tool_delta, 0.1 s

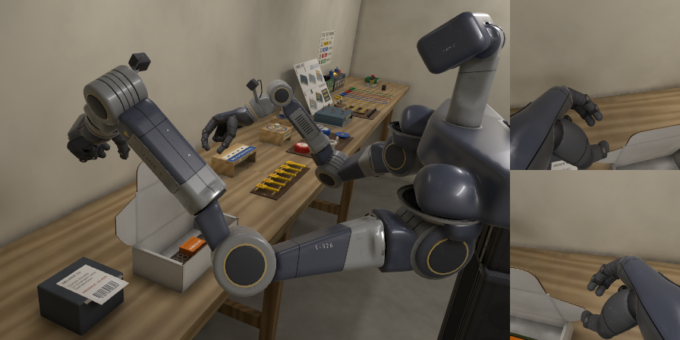R -78 411 1144, -32 79 -53, -85 0 52, 30, tips 15 25 124, 24 69 125, 6 70 125, -10 40 66, -22 39 60. L -246 310 790, 21 79 58, 94 0 -34, 30, tips 15 -24 124, 24 -69 125, 6 -69 125, -10 -40 66, -21 -39 60. Base. Camera 1495, 3 38 92, 100 -9 0

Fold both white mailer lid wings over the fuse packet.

R501501510500500500501t500499500i500500500m500500500r499500500l500500500 L492500510500500500501t500500500m500500500r500500500l500500500
